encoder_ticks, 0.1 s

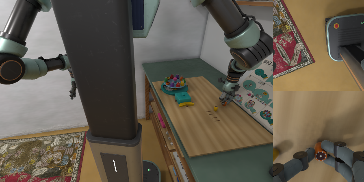R joints -14 45 69 51 -62 39, 298 -565 43, 0 0 -100, 57 -82 0, 8, tips 0 -12 145, 12 12 146, -12 14 146. L joints -48 16 127 11 -77 90, 159 281 111, 0 0 -100, -17 -99 0, 126, tips 0 75 145, 12 -74 147, -12 -74 147. Torso joints 919. Base. Camera -497 -170 608, 83 16 -54, 16 -99 -4
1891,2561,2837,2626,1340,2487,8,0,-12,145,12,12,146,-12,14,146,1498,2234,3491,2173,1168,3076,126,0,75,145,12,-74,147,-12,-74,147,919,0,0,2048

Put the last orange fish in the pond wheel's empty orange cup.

1858,2596,2895,2649,1327,2527,0,0,-4,142,12,6,144,-12,7,144,1498,2234,3491,2173,1168,3076,126,0,75,145,12,-74,147,-12,-74,147,919,0,0,2048
